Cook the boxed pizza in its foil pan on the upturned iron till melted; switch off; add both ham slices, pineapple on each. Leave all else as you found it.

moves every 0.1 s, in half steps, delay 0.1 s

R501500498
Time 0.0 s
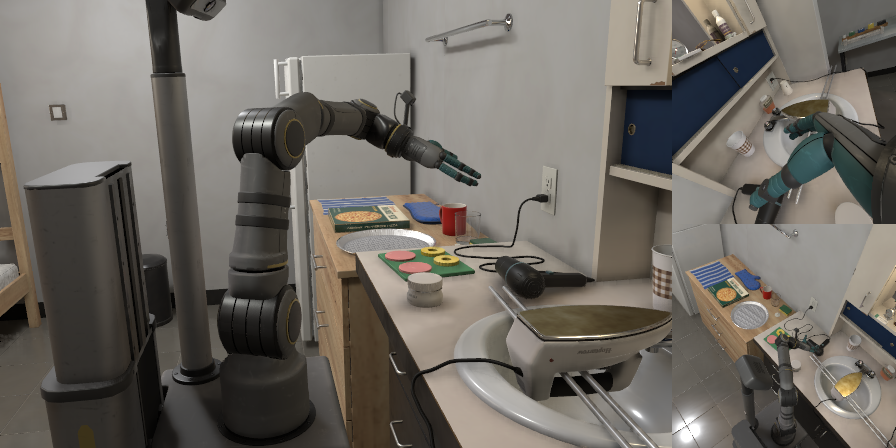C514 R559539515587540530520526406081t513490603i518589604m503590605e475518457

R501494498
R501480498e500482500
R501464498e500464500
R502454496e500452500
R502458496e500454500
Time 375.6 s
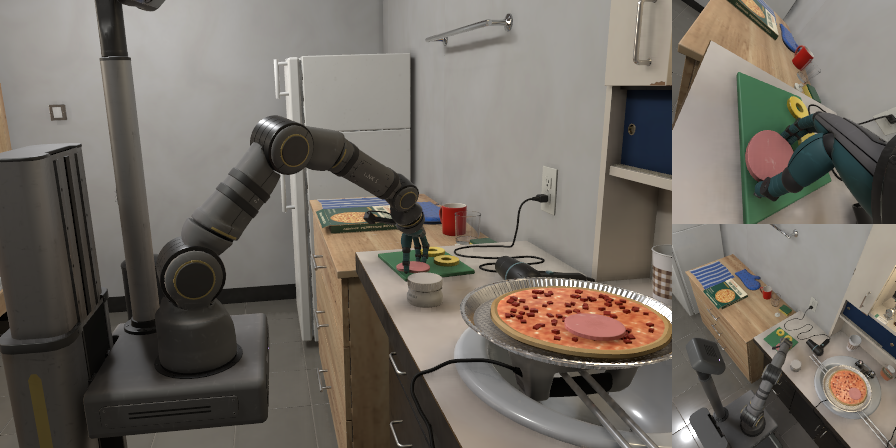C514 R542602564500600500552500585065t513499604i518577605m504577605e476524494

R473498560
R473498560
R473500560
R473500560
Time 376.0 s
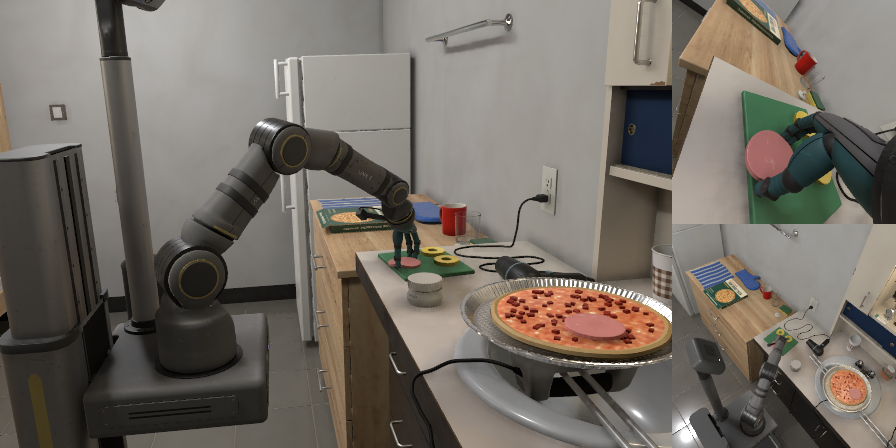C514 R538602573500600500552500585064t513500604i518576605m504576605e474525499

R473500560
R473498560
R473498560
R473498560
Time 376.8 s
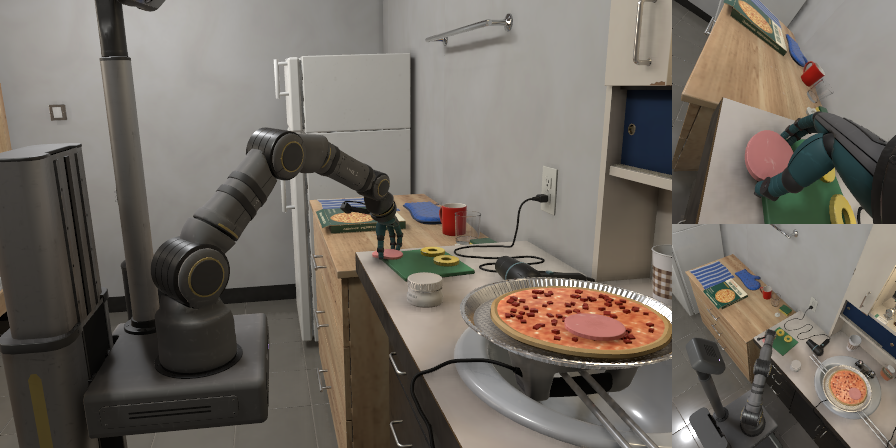C514 R530602591500600500552500585064t513500604i518576605m504576605e471530510

Rt500497501i500504501m500505501
Rt500493500i500509500m500510500
Rt500493499i500509499m500510499
Rt500495499i500507499m500507500
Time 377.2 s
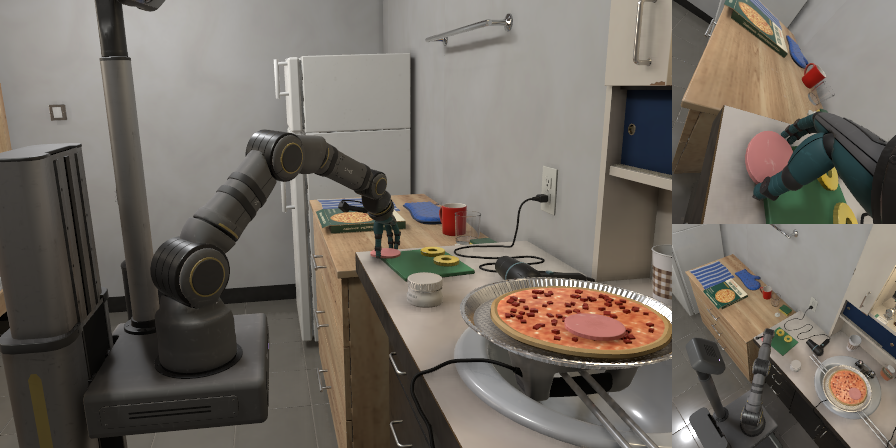C514 R529602593500600500552500585072t513496605i518581606m504580606e471530511

Rm500503500
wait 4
R498500499
R496504498
R496510498
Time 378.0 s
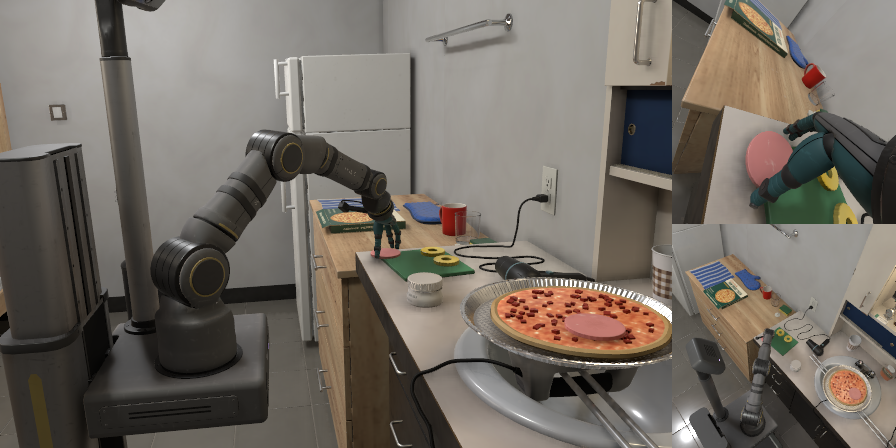C514 R529602593500600500552500585081t513491604i518588605m504587605e471530511

R497516496
R499516497
R499510497
hold
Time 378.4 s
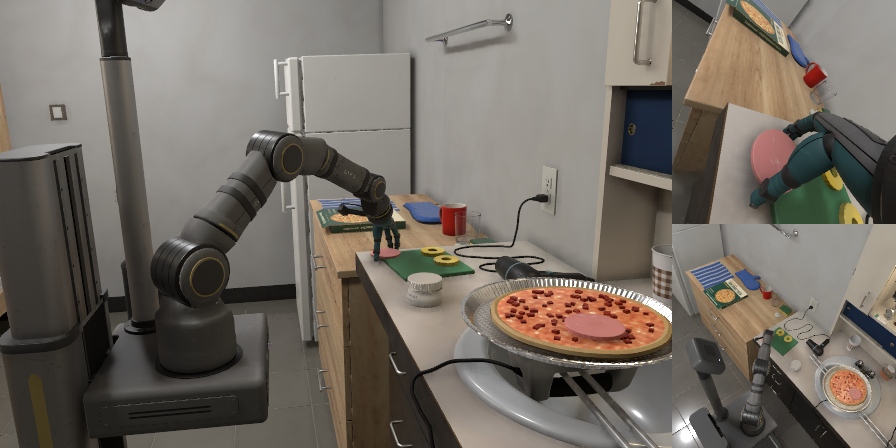C514 R528604593500600500552500585081t513491604i518588605m504587605e471531512

Rt500505501i500497501m500497500
Rt500507501i500495501m500495500
Rm500495500
Ri500497500m500496500
Ri500501500m500499500
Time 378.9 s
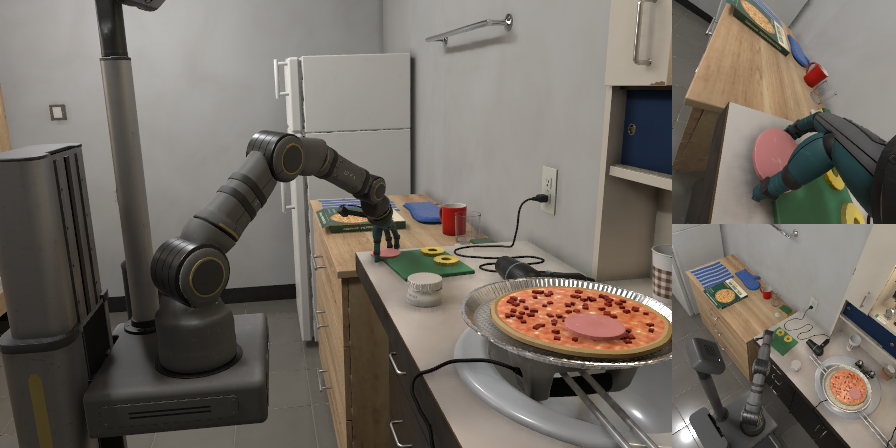C514 R528605593500600500552500585073t513497605i518583606m504582605e471531512

Rt500507501i500496501m500498500
Rt500513501i500492501m500496500
Rt500514501i500491501m500495500
R501498498t500511500i500493500m500496500
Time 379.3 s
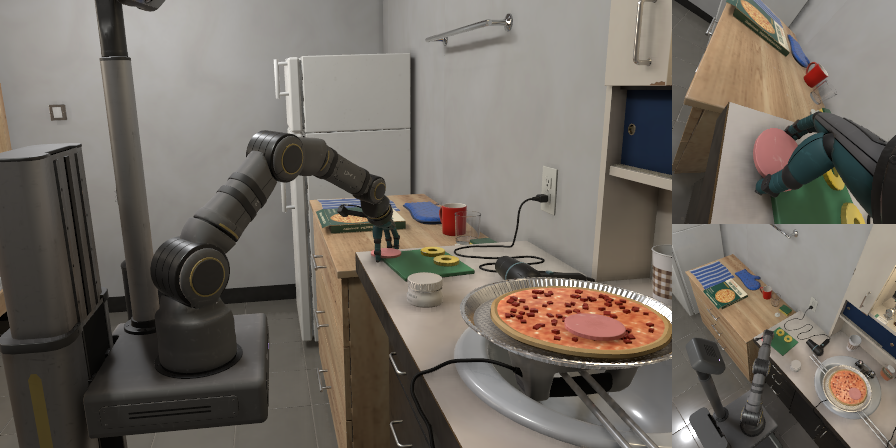C514 R528605593500600500552500585062t513504606i518578607m504579605e471531512

R501488498t500509500i500494500m500496500
R501480498t500508499i500494500m500496500
R501478498t501508499i500494500m500495500
Rt500508499i500494500m500495500
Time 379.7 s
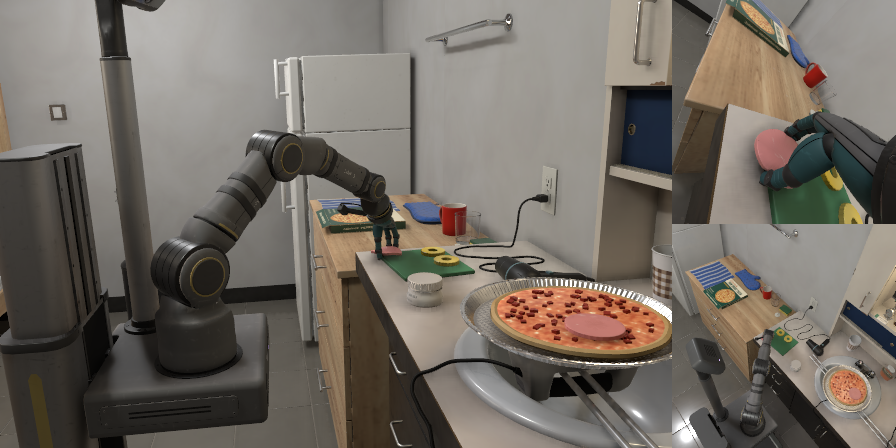C514 R528603593500600500552500585050t513512605i518573606m504575605e471531512

Rt500508498i500492498m500493499
Rt500500499i500497499m500495500
Rt500495500i500500499m500496500
R501496498t500496500i500500501m500497500
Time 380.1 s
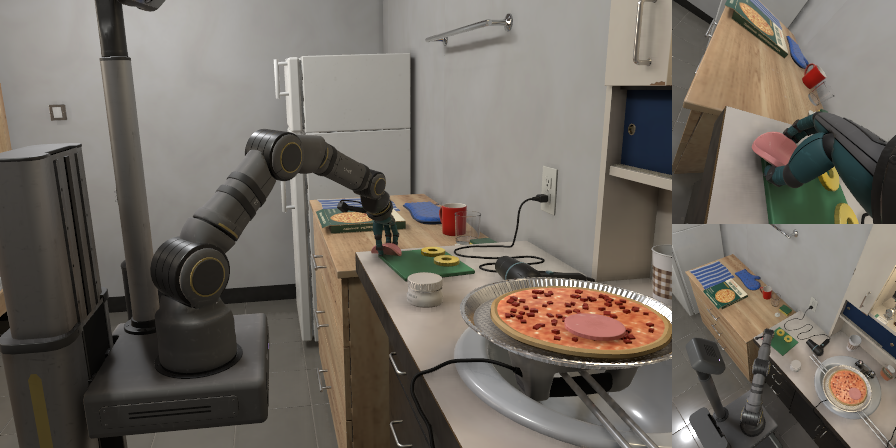C514 R528602593500600500552500585038t513517604i518567605m504568605e471530511

Ri500499500
hold
hold
R501474498m500499500
R501450494500502500500t500501500i500499500
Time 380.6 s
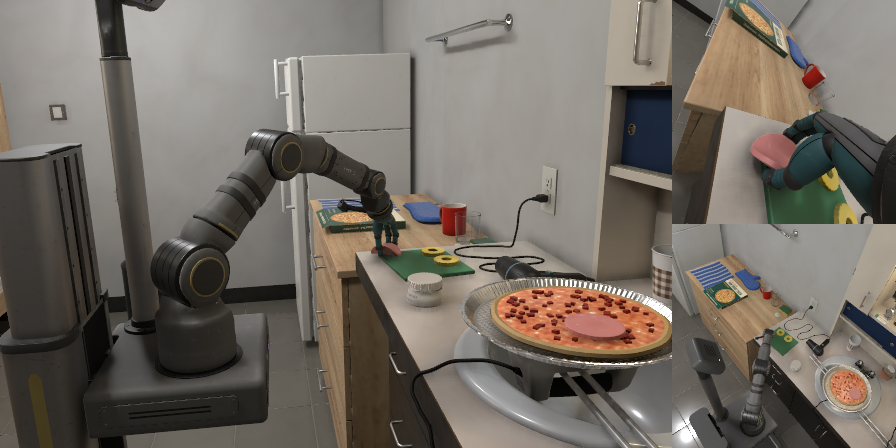C514 R528602593500600500552500585040t513514604i518567605m504566605e470530511

R508424477505506496500m500499500
R515414451508514493500
R526412421513522489500t500501500
R534414398517528484500
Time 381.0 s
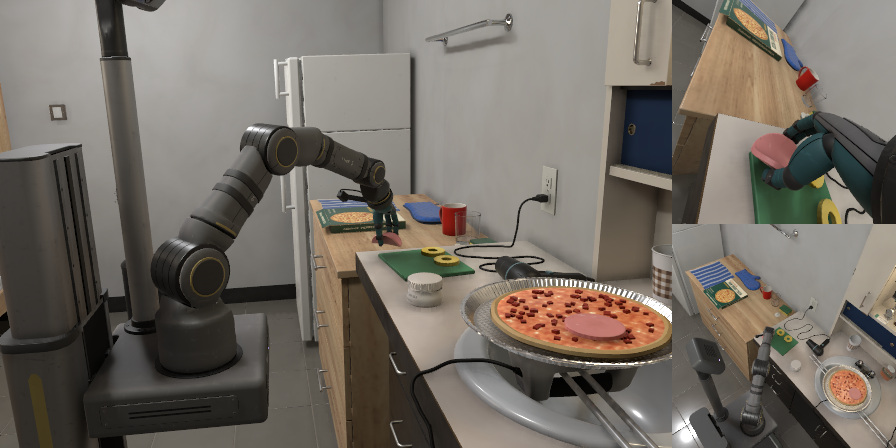C514 R529593591501600502554498584039t513514604i518566605m504566605e468526508

R540416383518532483500
R543418376519534481500t500501500m500499500
R545420372519536481500
R544422370519536481500
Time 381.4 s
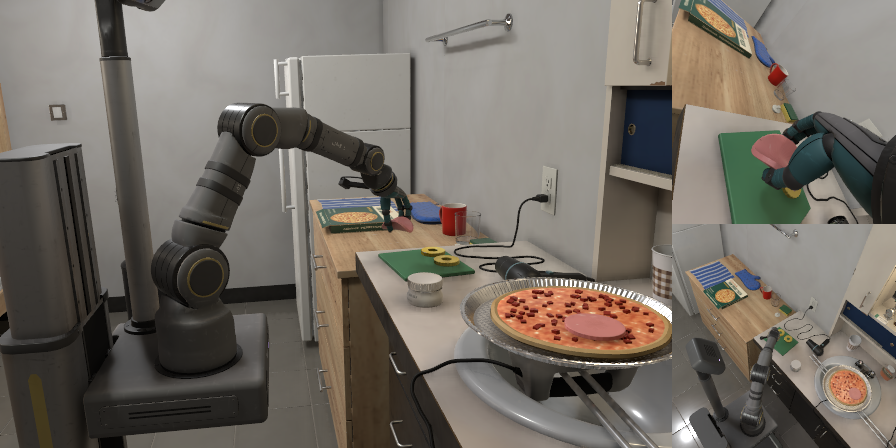C514 R535580576511599510566486574039t513515604i518566605m504565605e460516497

R545430368517538484500
R546438366514540487500
R551452362511542492500
R552464360507542495500
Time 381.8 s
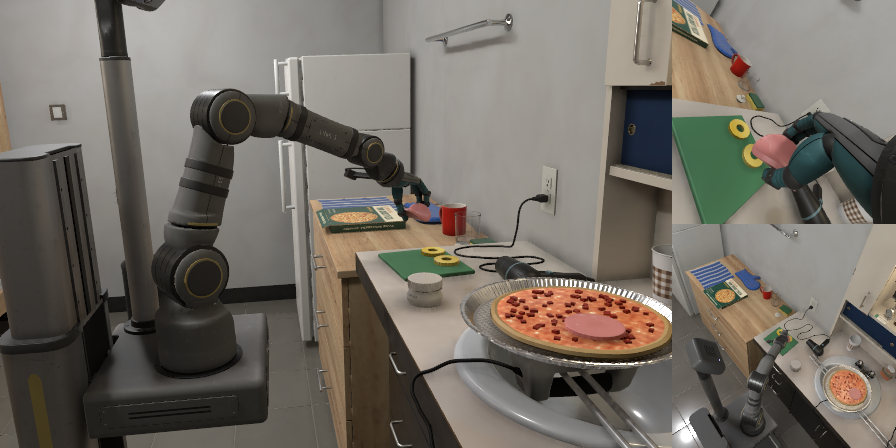C514 R542569556522596516577473558038t513515604i518566605m504565605e452511487

R554478356504542500500
R555490355503544504500
R555496355501544507500
R556502356500546509500
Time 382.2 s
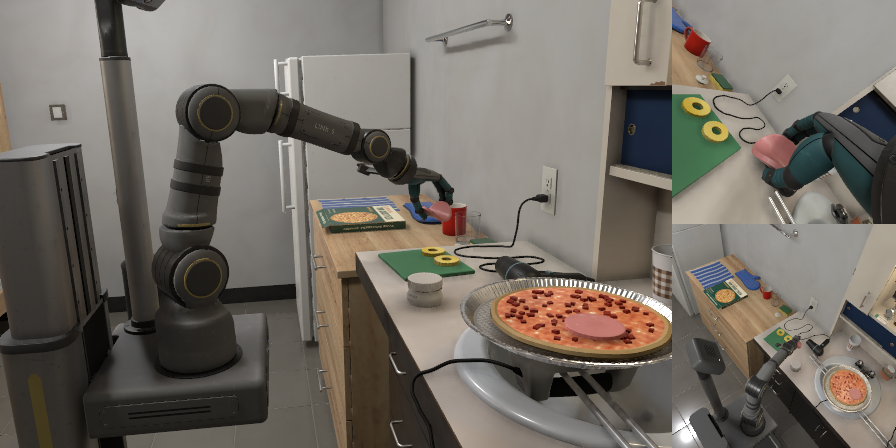C514 R550565535527595514587470539038t513515604i518566605m504565605e448509482

R556504356498546508500
R557504354498546508500
R556504356498544508500
R556504356499544511500
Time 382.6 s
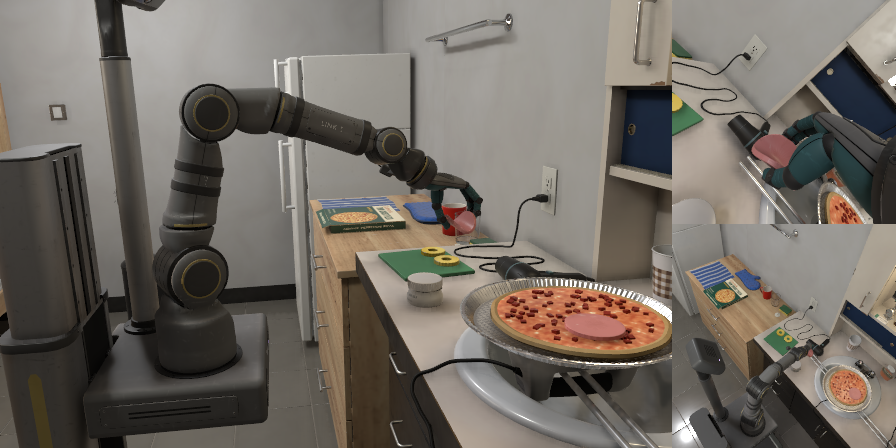C514 R558565514525596508595474517038t513515604i518566605m504565605e449509481

R556506356499544511500
R556506356499546511500
R556506356498546508500
R556504356498546508500
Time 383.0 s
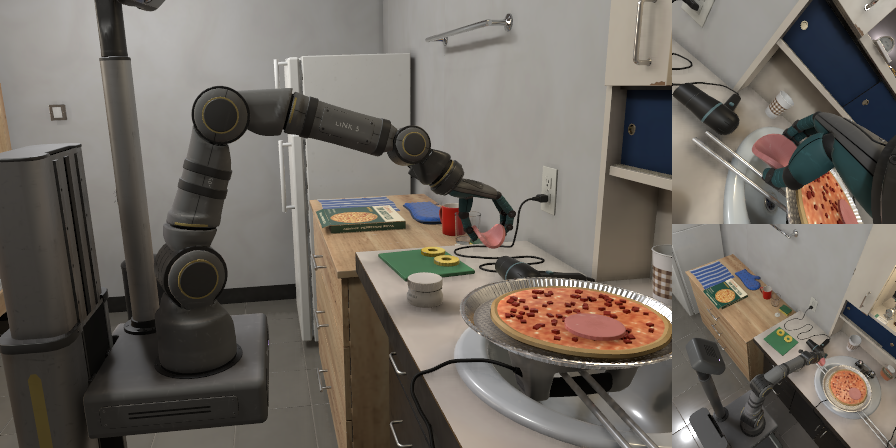C514 R566566492521598502598479494038t513515604i518566605m504565605e455510481

R555504355498544508500
R554506359499542511500e574534505
R548512376501536512500
R540522399501528512500
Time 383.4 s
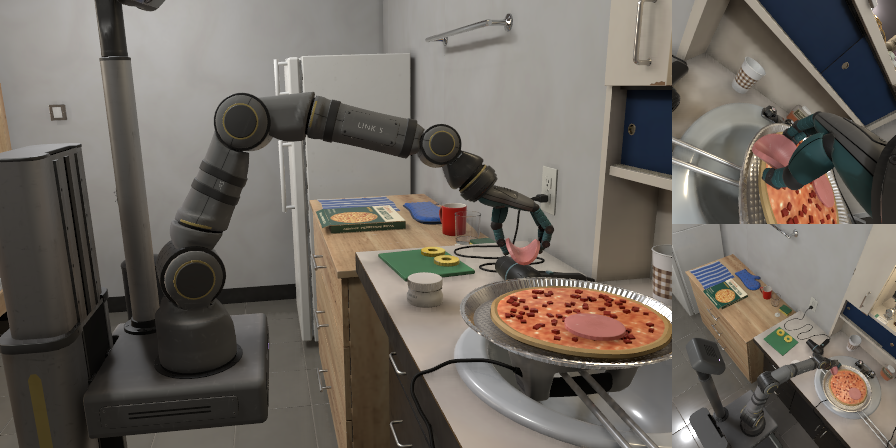C514 R575567470516599497595484472038t513515604i518566605m504565605e464514482

R531534424504518514500
R525542441505510516500
R520548454507506517500
R515548463507502517500
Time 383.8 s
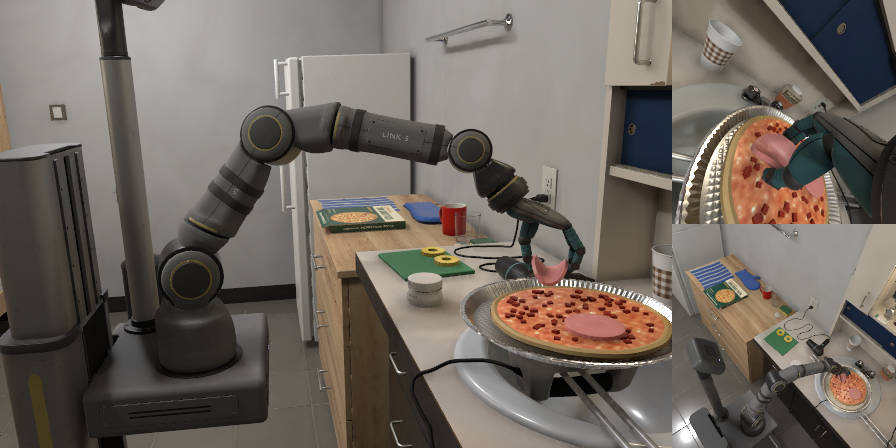C514 R580571456508600497591491460038t513515604i518566605m504565605e474520481

R510536476507500513500
R506522485
hold
hold
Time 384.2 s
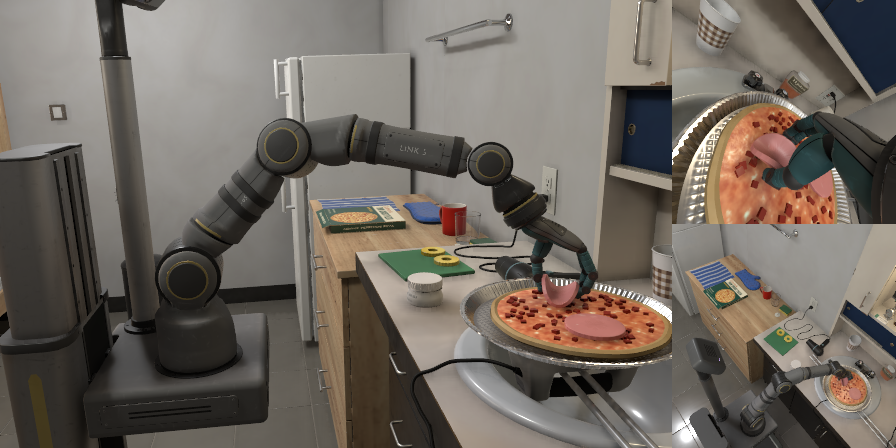C514 R582577452501600500591500459038t513515604i518566605m504565605e480524478

hold
hold
Rt500498501i500502501m500502501
Rt500490502i500509501m500509501
Rt500481501i500514501m500518501
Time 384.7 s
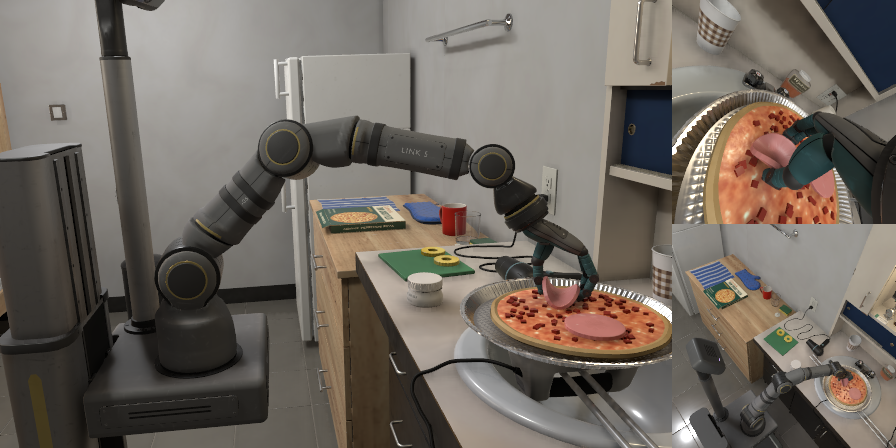C514 R582578451500600501591500459041t513514605i518567606m504566606e481525478

Rt500481499i500515499m500518499
Ri500512498m500513499
hold
hold
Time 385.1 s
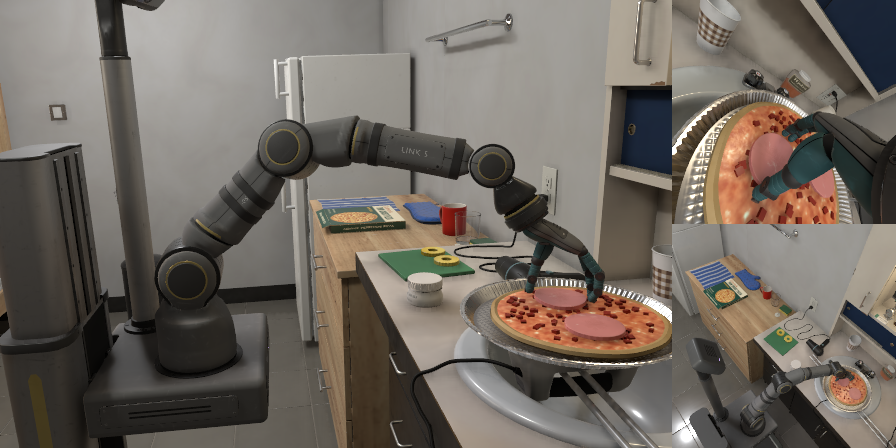C514 R582578451500600501591500459078t513494605i518584605m504585605e481525478

Ri500501500
R500488500t500496499i500503499m500504500
R500466500
R495444502497502496500
R487428507493506487500
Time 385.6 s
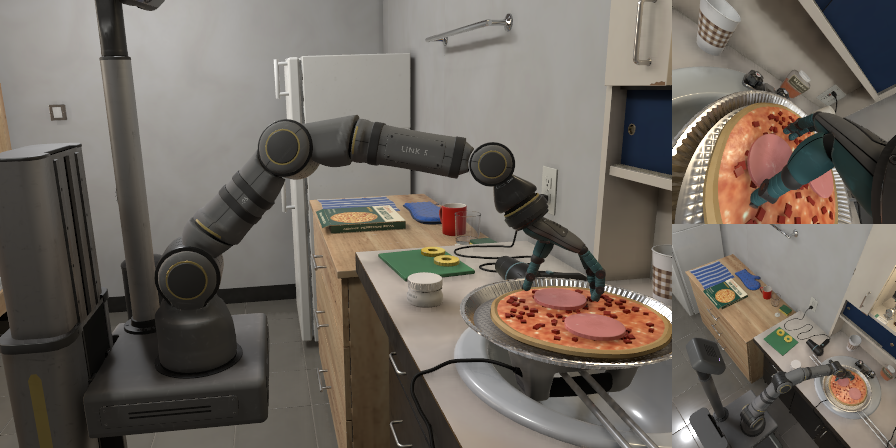C514 R582577452500600501591500459081t513490604i518588604m504589605e480525478

R478424511487510477500
R473428517485512469500
R470438518483512468500
R471452516485510472500
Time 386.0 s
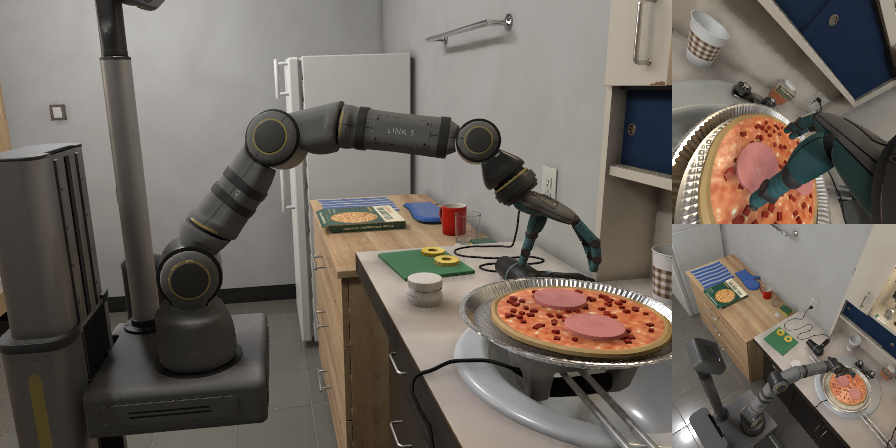C514 R580566453509599495589490456081t513489603i518589604m504590605e474520480

R480466512489508478500
hold
R495492502
hold
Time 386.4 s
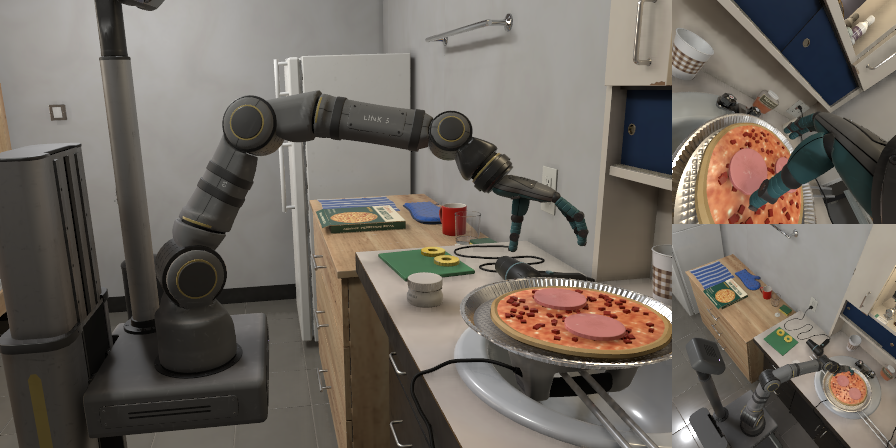C514 R576559455522597488585475453081t513489603i518589604m504590605e466515484

hold
hold
hold
R497500523503498499500
R493500551506496501500
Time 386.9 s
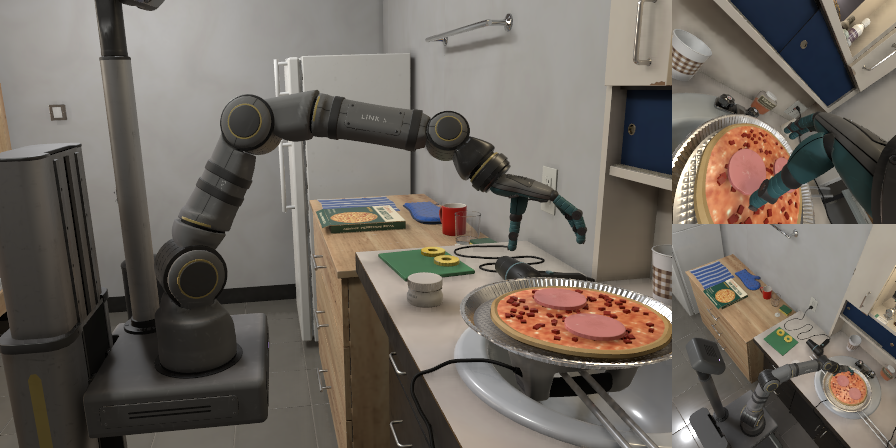C514 R576559455522597488584474453081t513489603i518589604m504590605e465515484

R489498589511492501500
R484498616514488503500
R481500637516486504500
R479500650518486505500
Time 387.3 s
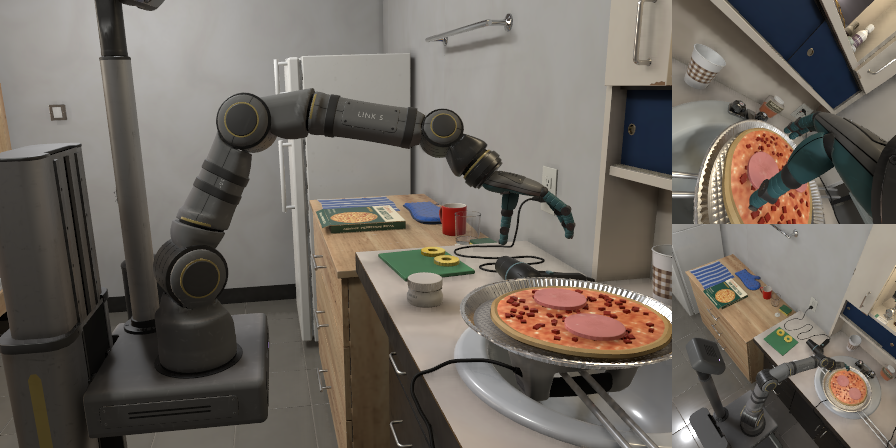C514 R575559465522597492586477454081t513489603i518589604m504590605e463514486

R479500654518486505500
R478500656519486503500
R478502656519486503500
R477506655519486503500
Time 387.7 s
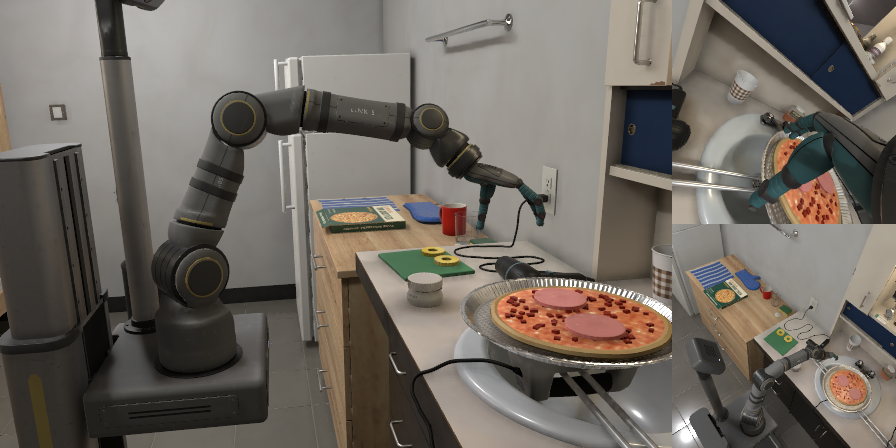C514 R572559488521598503589482459081t513489603i518589604m504590605e459513489

R478512656518486505500
R477520653518486505500
R478530652518486505500
R479538650519486503500
